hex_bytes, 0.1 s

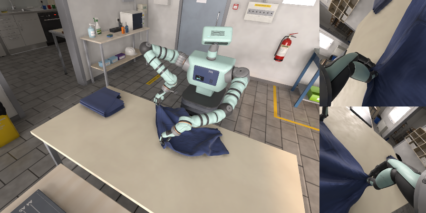R 29 717 988, 0 100 1, -91 0 -42, 0, tips 14 36 102, 17 48 104, 3 44 103. L 77 794 689, 0 100 0, 100 0 2, 0, tips 13 -38 102, 19 -49 105, 4 -48 104. Base. Camera 811, 3 60 80, 100 -5 0

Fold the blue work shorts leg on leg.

81080375B80380F7F1FFF8008008008008008008008008007FC8157317FF8017E3FFF800800800800800800800800800800800800
